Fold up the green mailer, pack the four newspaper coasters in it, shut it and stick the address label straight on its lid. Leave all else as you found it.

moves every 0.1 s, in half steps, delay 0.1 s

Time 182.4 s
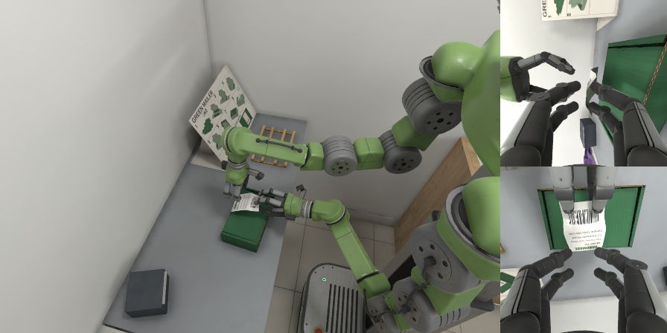C550 R486711403495600501466500406032t518476646i518524647m482524647r482476647e564664400 L507717395408520534521598498013t518516646i518488647m482485647r482515646e588701300

hold
L504498497
R502498500
L502498500
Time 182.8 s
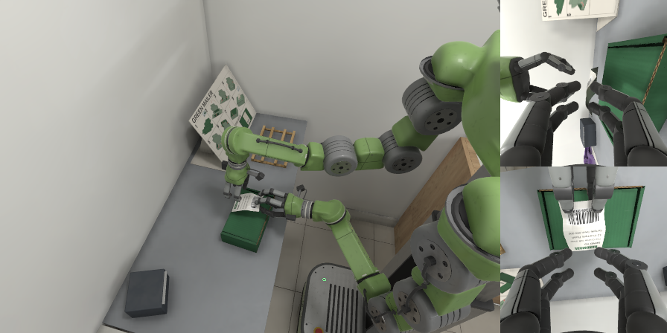C550 R486711402495600501466500406032t518476646i518524647m482524647r482476647e564664400 L507717394408520534521598498013t518516646i518488647m482485647r482515646e588701300

hold
R502504500 L504502499498502500500
R504518501 L508508498498506500500
R504528501 L512512498498508500500
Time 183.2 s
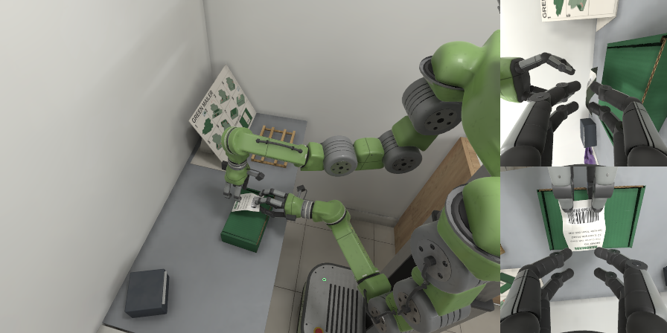C550 R486712402495600501466500406032t518476646i518524647m482524647r482476647e564664400 L507717395409521535521598497013t518516646i518488647m482485647r482515646e588701299

R504530501 L511514496498506498500
R502528500 L509514496498506498500
R502530500 L508516498498504498500
R502528500 L508518498497502496500
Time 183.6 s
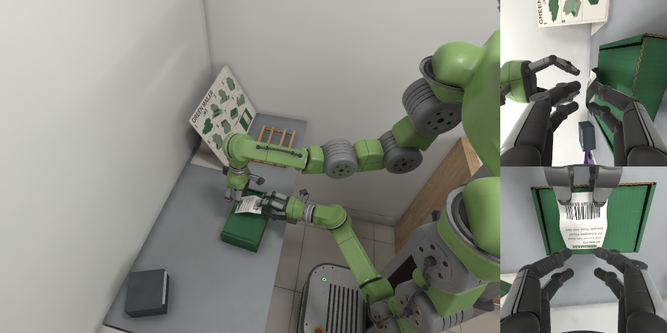C550 R486719403495600501466500406032t518476646i518524647m482524647r482476647e565667400 L509721394411522539522597494013t518516646i518488647m482485647r482515646e589700297

R502528500 L508520498496500493500
R502528500 L507522496496500491500
R502528500 L506518499496500491500
R502528500 L502512500496500491500
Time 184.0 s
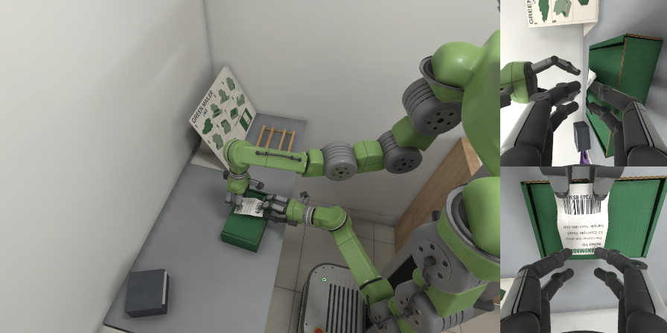C550 R486725403495600501466500406032t518476646i518524647m482524647r482476647e566670400 L510725394412527539526596492013t518516646i518488647m482485647r482515646e589700296

R502530500 L500506500496500491500
R502532500 L500502500496500491500
R502532500 L498500500496502493500
R502528500 L498498500497502495500
